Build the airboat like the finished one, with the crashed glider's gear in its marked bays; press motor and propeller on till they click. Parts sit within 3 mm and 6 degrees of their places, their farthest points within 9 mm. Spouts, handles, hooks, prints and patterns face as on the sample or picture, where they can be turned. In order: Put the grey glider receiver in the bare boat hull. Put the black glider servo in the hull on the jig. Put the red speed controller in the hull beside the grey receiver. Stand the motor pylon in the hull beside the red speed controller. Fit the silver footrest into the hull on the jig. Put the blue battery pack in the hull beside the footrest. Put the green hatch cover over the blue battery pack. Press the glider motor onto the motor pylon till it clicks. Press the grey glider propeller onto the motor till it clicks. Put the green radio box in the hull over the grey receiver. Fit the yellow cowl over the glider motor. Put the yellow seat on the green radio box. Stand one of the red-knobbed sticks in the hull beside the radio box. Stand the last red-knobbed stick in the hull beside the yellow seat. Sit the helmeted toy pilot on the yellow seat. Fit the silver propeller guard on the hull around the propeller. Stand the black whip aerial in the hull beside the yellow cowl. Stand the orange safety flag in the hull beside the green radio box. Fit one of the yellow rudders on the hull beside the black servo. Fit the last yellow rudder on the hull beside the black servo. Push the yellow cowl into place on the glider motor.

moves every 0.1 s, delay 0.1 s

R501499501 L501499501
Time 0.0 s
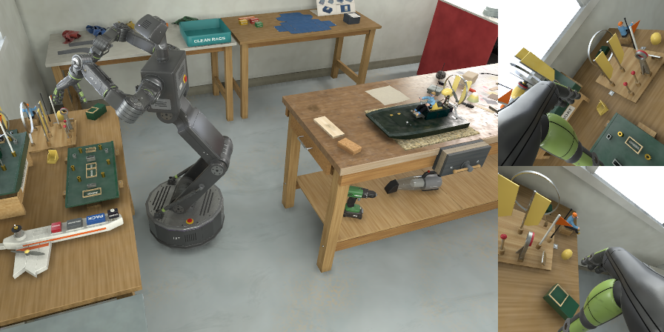C539 R294740734501600500401501510096t515488623i521606624m504606625r487607622l472604602e323703809 L305723650501600501599499489096t515512623i521394624m504394625r487393622l472396602e383709605

R501496501 L501496501
R501489501e500490499 L501489501e500491500
R502481501e500482499 L502480502e500483500
R502475501e500477499 L501474502e500477500
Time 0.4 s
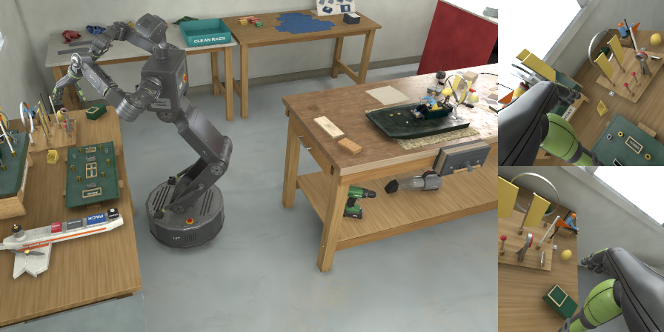C539 R294737734501600500401501510096t515488623i521606624m504606625r487607622l472604602e323701809 L305720650501600501599499489096t515512623i521394624m504394625r487393622l472396602e383707605

R501475501e500477499 L501475501e500477501
R501477501e500478499 L501477501e500479500
R502484501e499482499 L501483501e498486498
Re499489500
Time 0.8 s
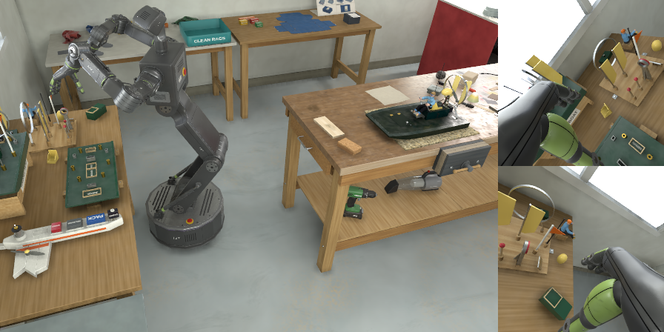C539 R294727734501600500401501510096t515488623i521606624m504606625r487607622l472604602e323691808 L305710650501600501599499490096t515512623i521394624m504394625r487393622l472396602e384697606

R501498501
hold
hold
hold
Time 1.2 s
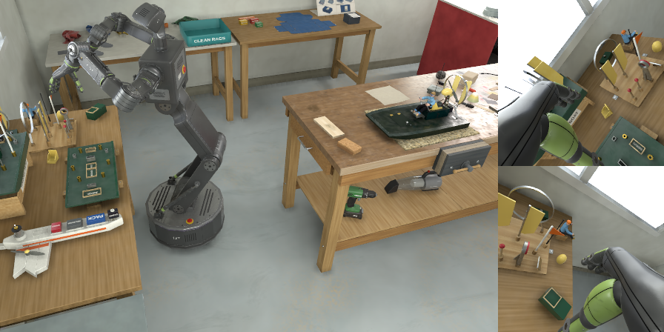C539 R294727734501600501401501510096t515488623i521606624m504606625r487607622l472604602e323689809 L305710650501600501599499489096t515512623i521394624m504394625r487393622l472396602e383695605

R504498511e504495509
R506497522500499500500e510491522
R509496535499497500500e514495534
R512495545500497501500 L502498502
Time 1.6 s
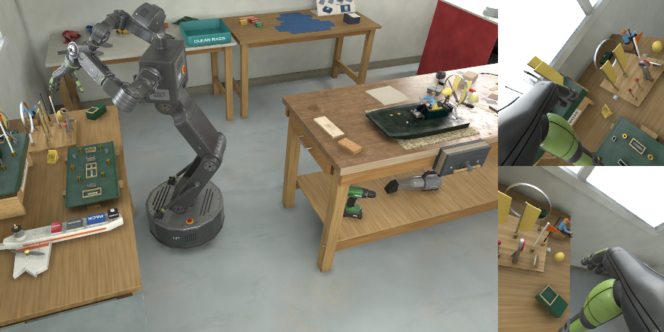C539 R295726740501600501400501509096t515488623i521606624m504606625r487607622l472604602e325687813 L305710650501600501599499489096t515512623i521394624m504394625r487393622l472396602e383695605

R514494552500496501500
R515494556500496500500
R516494557500495500500
R515495557500495500500
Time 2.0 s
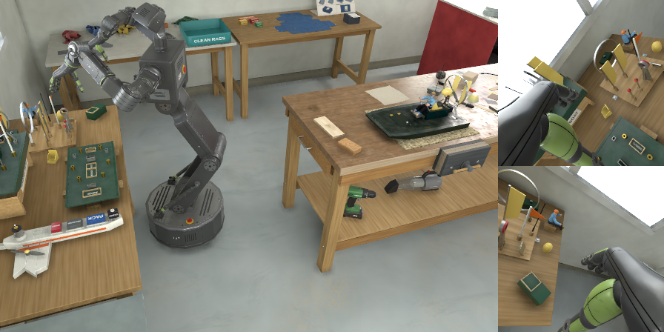C539 R301724762500600500400500503096t515488623i521606624m504606625r487607622l472604602e335689834 L305710650501600501599499489096t515512623i521394624m504394625r487393622l472396602e383695605

R515495557500495500500
R515494556500496500500
R514494552500496500500
R513495547501497500500
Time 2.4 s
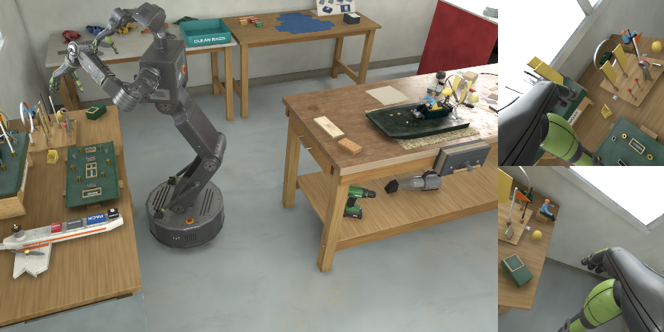C539 R307722786499600499400499496096t515488623i521606624m504606625r487607622l472604602e353697855 L305710650501600501599499489096t515512623i521394624m504394625r487393622l472396602e383696605

R510497536501498500500
R507497524
R504498512500499500500
hold
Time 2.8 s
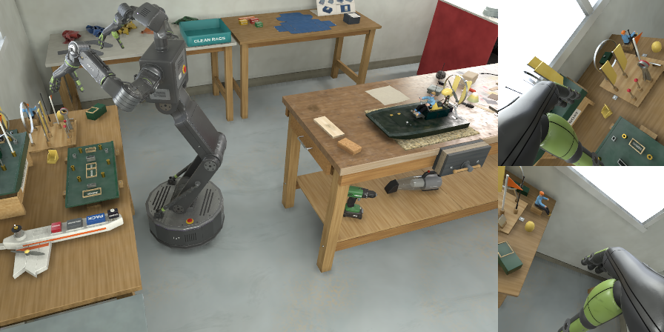C539 R310721800499600500400499493096t515488623i521606624m504606625r487607622l472604602e368703864 L305709650501600501599499489096t515512623i521394624m504394625r487393622l472396602e383696605

R500499501
hold
hold
R502500499499500499500
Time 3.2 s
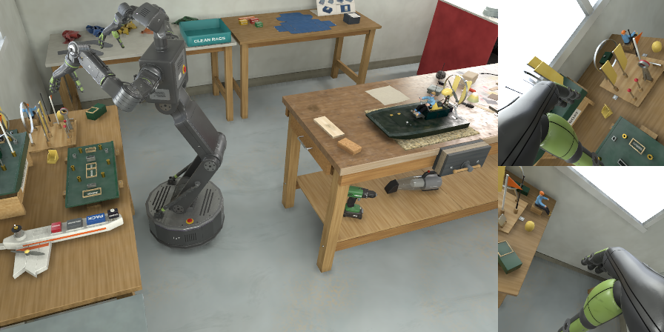C539 R310721800499600500400499493096t515488623i521606624m504606625r487607622l472604602e369703865 L305710650501600501599499489096t515512623i521394624m504394625r487393622l472396602e383695605

R502501496497500499500
R503502491494500498500
R504504486490499497500
R506505482487499496500
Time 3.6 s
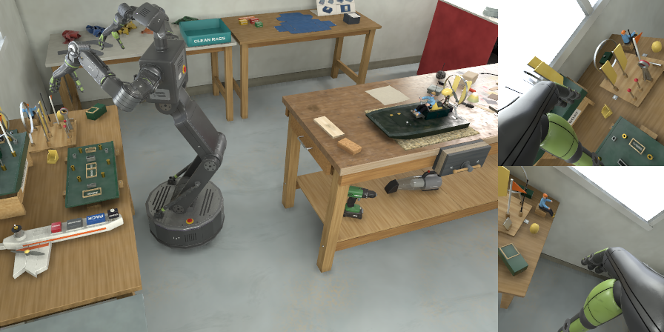C539 R311722797502600493400502492096t515488623i521606624m504606625r487607622l472604602e369703864 L305710650501600501599499489096t515512623i521394624m504394625r487393622l472396602e383695605

R508505478483499495500
R510504474480499493500
R512501471476500491500
R513498468473501489500
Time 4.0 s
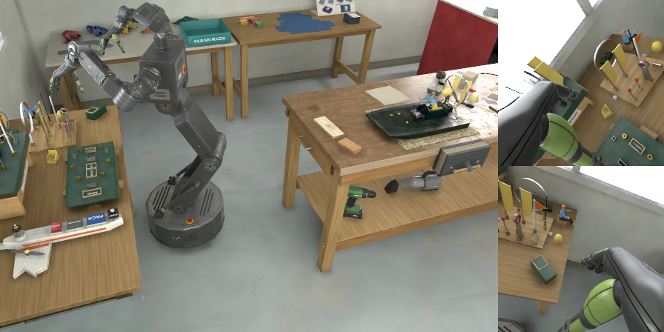C539 R315724785511594468401508490096t515488623i521606624m504606625r487607622l472604602e370706865 L305710650501600501599499489096t515512623i521394624m504394625r487393622l472396602e383695605

R515494467470503486500
R516489467467504483500e503517502
R516482468465505481500e504519503
R514476472463506478500e507517504
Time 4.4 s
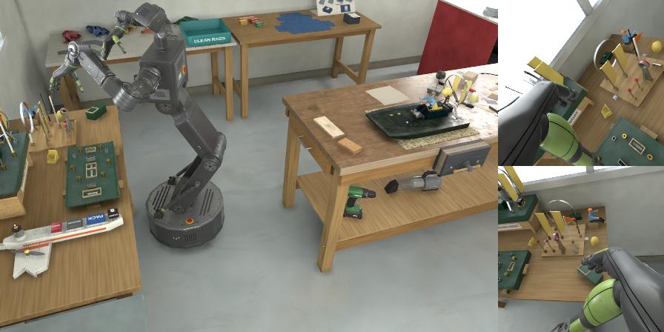C539 R321720769527566430404525487096t515488623i521606624m504606625r487607622l472604602e371712866 L305710650501600501599499489096t515512623i521394624m504394625r487393622l472396602e383695605

R510470477461508474500e509514502
R505465484459509470500e510516503
R499461493458510468500e512516503
R491461503457512465500e515513503
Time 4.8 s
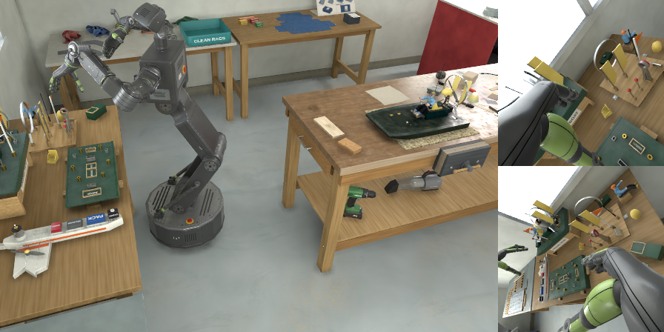C539 R324701759528494404421555473096t515488623i521606624m504606625r487607622l472604602e375720868 L305710650501600501599499489096t515512623i521394624m504394625r487393622l472396602e383695605

R482463512456513461500e515511503
R474468523455513459500e514513502
R466473534454514457500e514512502
R461478544454514457500
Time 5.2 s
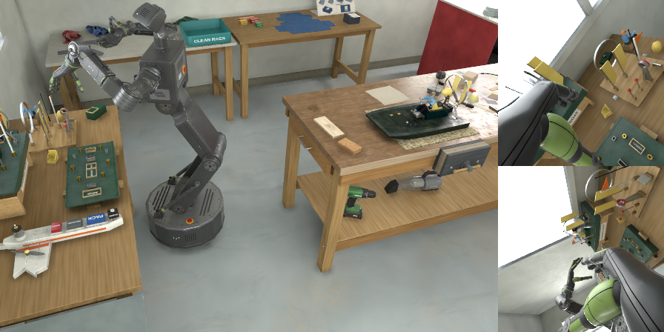C539 R314686767493436423448568448096t515488623i521606624m504606625r487607622l472604602e380724868 L305710650501600501599499489096t515512623i521394624m504394625r487393622l472396602e383696605

R461480549455513461500
R464484552457512465500
R468488552459511468500
R471493551460510469500e504499501
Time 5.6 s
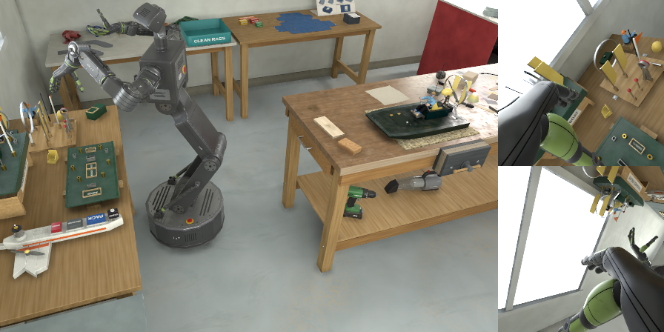C539 R295678790440423479470547417096t515488623i521606624m504606625r487607622l472604602e385726869 L305710650501600501599499490096t515512623i521394624m504394625r487393622l472396602e383695605

R475500548461509470500e501501500
R480510544462508471500e502501500
R484517541463507471500e503500500
R489522537464507470500e502501500
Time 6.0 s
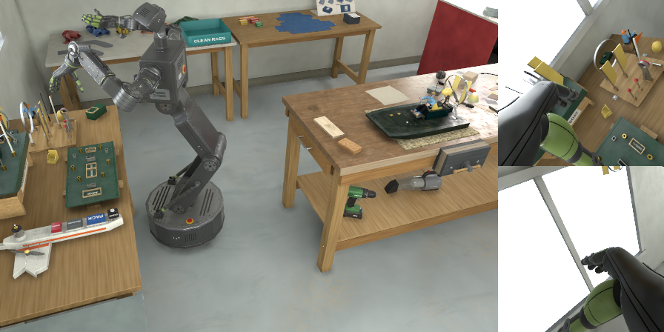C539 R284682812412459524471508405096t515488623i521606624m504606625r487607622l472604602e386725869 L305710650501600501599499489096t515512623i521394624m504394625r487393622l472396602e383696605

R495528532465508470500e502500500
R500533528467509470500e502501500
R506536524469509470500e503501500
R513537519471509469500e503501500
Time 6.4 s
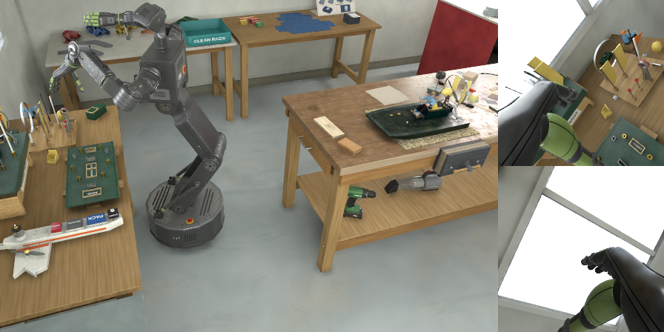C539 R282697826410517541456477413096t515488623i521606624m504606625r487607622l472604602e388725869 L305709650501600501599499489096t515512623i521394624m504394625r487393622l472396602e383696605

R519537514474508469500e503503500
R524535509476507470500e503505500
R528533504478506471500e501504499
R532527500481504472500e502504500
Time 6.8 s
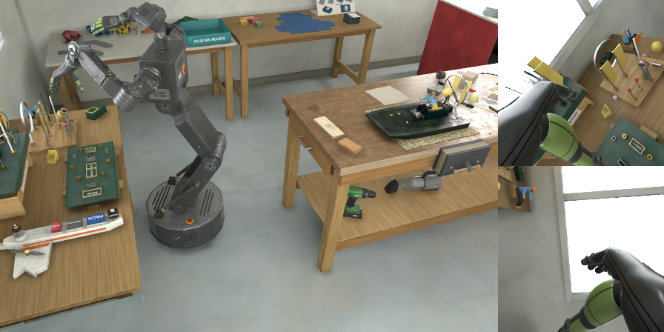C539 R291715831434568533435472430096t515488623i521606624m504606625r487607622l472604602e389726869 L305710650501600501599499489096t515512623i521394624m504394625r487393622l472396602e383696605

R534522497484503474500e502503500
R534518496486502476500e503501500
R533514495488501478500e503500500
R532510495489500480500e503501500
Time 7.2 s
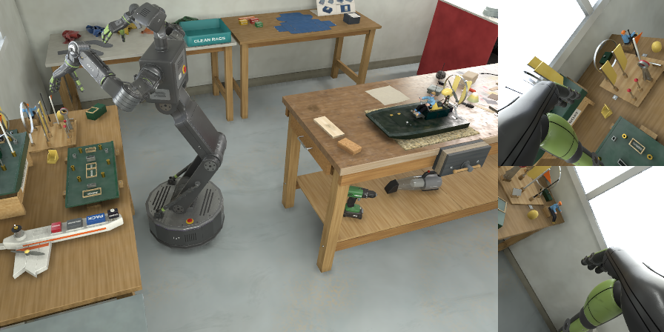C539 R306725829466593516424483438096t515488623i521606624m504606625r487607622l472604602e391728869 L305709650501600501599499489096t515512623i521394624m504394625r487393622l472396602e383695605

R529507496491499482500e502500500
R526505497493499485500e502500500
R523502497495499487500e503500501
R519501497496499490500
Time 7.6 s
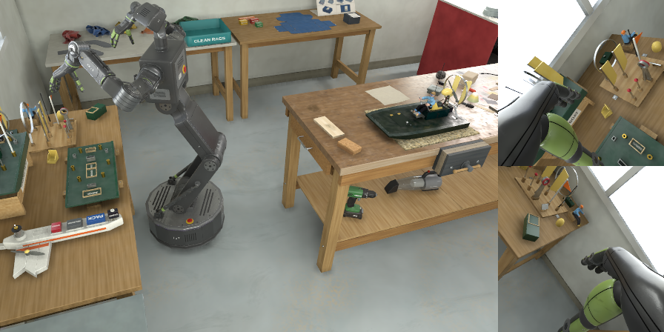C539 R319728826489599504422494438096t515488623i521606624m504606625r487607622l472604602e392729869 L305710650501600501599499489096t515512623i521394624m504394625r487393622l472396602e383696605

R515500498497499492500
R510500499498499495500
R506500500499500497500
hold
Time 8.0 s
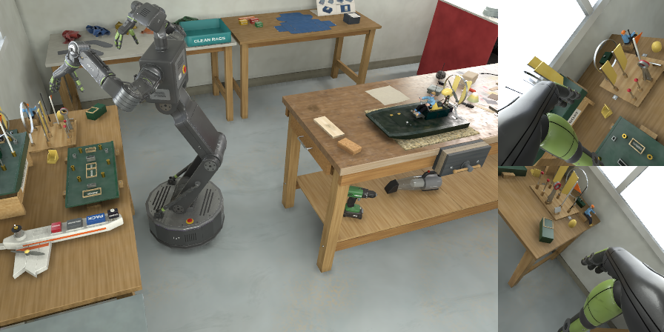C539 R325728826499600500422499437096t515488623i521606624m504606625r487607622l472604602e392729869 L306710650501600501599499490096t515512623i521394624m504394625r487393622l472396602e383695605

hold
R500499500
hold
Ri501500500r500489501l500498501
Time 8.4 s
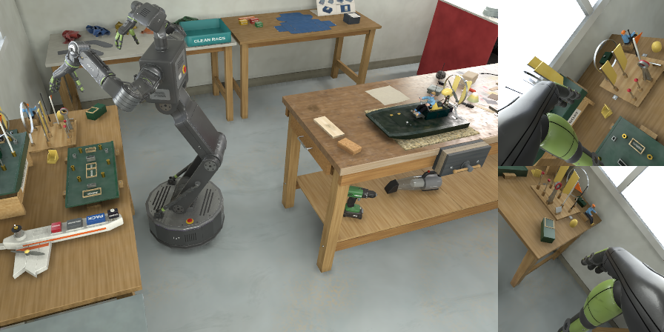C539 R325729826500600500422500437096t515488623i521606624m504606625r487607622l472604602e392729869 L305710650501600501599499489096t515512623i521394624m504394625r487393622l472396602e383695605

Ri502500500m501500500r500458494l502476507
Ri502500500m502500500r502437467l506446496
Rm502500500r503450448l507439468
Rl505462455
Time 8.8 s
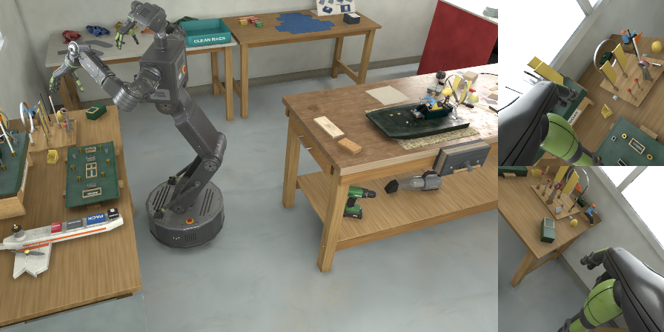C539 R325729826500600500422500437096t515488623i523605624m505606625r488550602l476562605e392728869 L305710650501600501599499489096t515512623i521394624m504394625r487393622l472396602e383695605

Rl501489465
Rl500500486
Rr500501495l501500495
Rl501501497 B500502501
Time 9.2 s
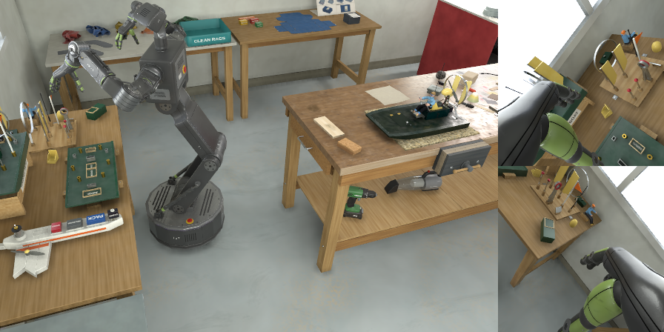C539 R325729826500600500422500437096t515488623i523606624m506606625r490539570l478538563e392728869 L305710650501600501599499489096t515512623i521394624m504394625r487393622l472396602e383696605

Rl500501497 B499506504
Rl500501499 B499513508
B498519512
B497526516
